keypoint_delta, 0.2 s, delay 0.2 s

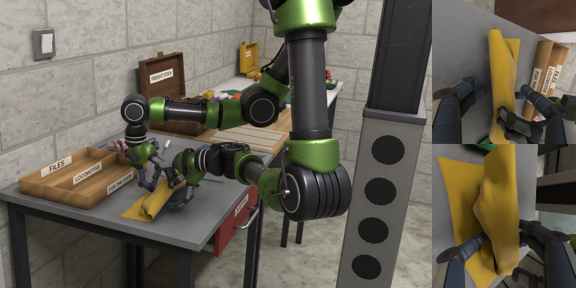R -119 541 1170, 61 76 -24, 70 -65 -28, 41, tips 0 -29 144, 12 29 146, -12 29 146. L -113 529 1111, -60 77 23, -72 -64 27, 56, tips 0 37 145, 12 -36 146, -12 -36 146. Base. Camera 1381, 2 33 94, 100 -5 0

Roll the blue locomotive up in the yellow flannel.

R500500500510490496490508504t500513497i500489498m500488497 L494509503496497502502503499t500500500i500500500m500500500 B500500500
